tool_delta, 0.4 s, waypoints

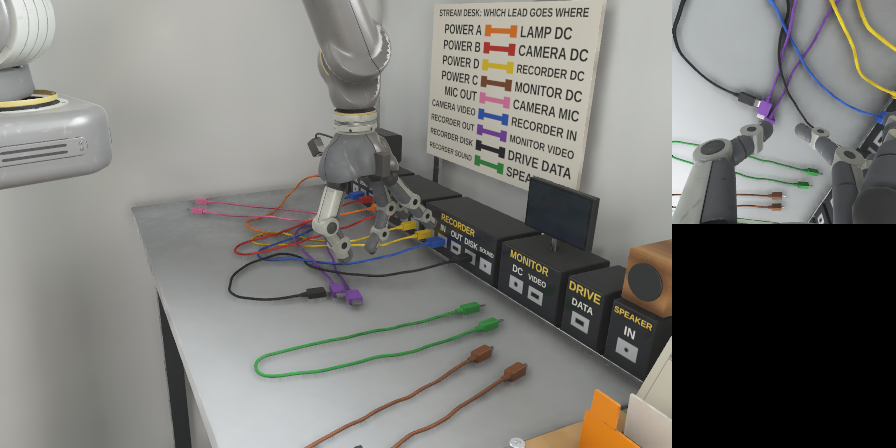R 34 329 826, 4 100 2, 78 -4 62, 29, tips 0 -27 176, 30 124 157, 0 25 178, -30 125 157. Base. Camera 1267, 0 34 94, 100 0 0

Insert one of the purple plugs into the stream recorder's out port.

R473474507503500525501t500499500i500500500m500500500r500499500 B500500500
